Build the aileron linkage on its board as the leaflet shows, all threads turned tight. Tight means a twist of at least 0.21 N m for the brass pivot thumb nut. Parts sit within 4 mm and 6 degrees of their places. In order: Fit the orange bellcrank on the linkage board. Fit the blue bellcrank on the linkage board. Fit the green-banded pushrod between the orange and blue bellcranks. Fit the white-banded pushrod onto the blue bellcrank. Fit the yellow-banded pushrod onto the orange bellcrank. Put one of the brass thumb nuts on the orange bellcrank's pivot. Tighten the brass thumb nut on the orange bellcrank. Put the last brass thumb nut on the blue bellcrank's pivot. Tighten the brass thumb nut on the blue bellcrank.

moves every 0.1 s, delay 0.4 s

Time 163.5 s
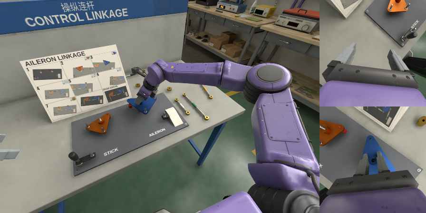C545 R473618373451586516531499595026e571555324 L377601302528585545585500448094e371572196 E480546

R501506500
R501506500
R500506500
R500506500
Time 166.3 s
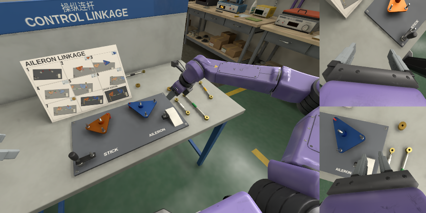C545 R517611376464587533566500575034e602554309 L377601302528585545585500448094e371572196 E480546

R546529504499517499500
R532522503499512498500
R517513501
hold
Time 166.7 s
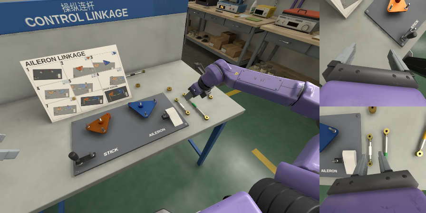C545 R540616378473588539582500557034e614562299 L377601302528585545585500448094e371572196 E480546

hold
R500500500500500500500
R500500500
R499504502
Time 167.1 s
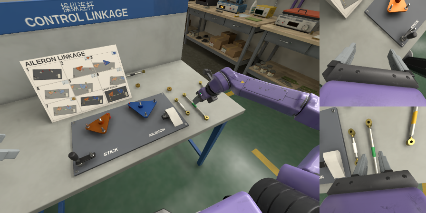C545 R551622379480589541589500545034e618568295 L377601302528585545585500448094e371572196 E480546

R498511505
R496518508
R495522511
R494523512
R495521511
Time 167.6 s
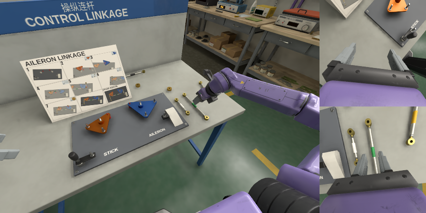C545 R551623379480589541589500545034e618568295 L377601302528585545585500448094e371572196 E480546

R496515507
R498508504
hold
hold
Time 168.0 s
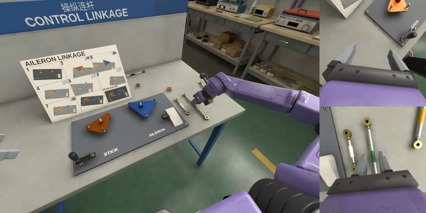C545 R549631383480589540589500545034e615566298 L377601302528585545585500448094e371572196 E480546

R500500500500500500466
hold
hold
hold
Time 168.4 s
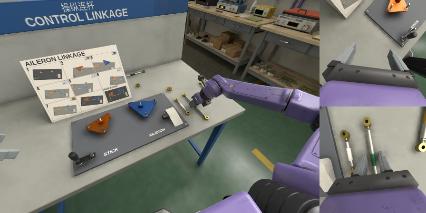C545 R548634384480589541589500545034e613565301 L377601302528585545585500448094e371572196 E480546

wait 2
R500485500
R499470499500498500500
R490456496500493501500
R480452491500487500500
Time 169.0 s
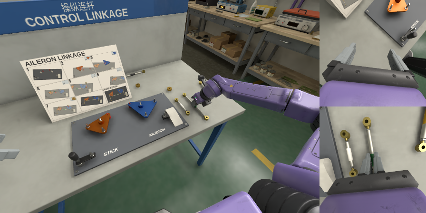C545 R548634384480589541589500545011e613565301 L377601302528585545585500448094e371572196 E480546

R470455487500482500500
R464460485500479500500
R460470483500477500500
R457476482500476500500
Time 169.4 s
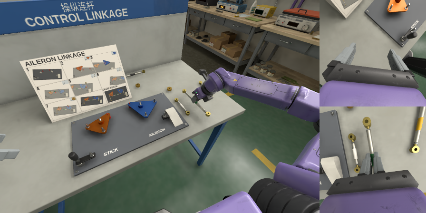C545 R546624384477589540587500549011e614564300 L377601302528585545585500448094e371572196 E480546

R454486480500476500500
R452492479500476501500
R450496479500476501500
R450499478500477501500
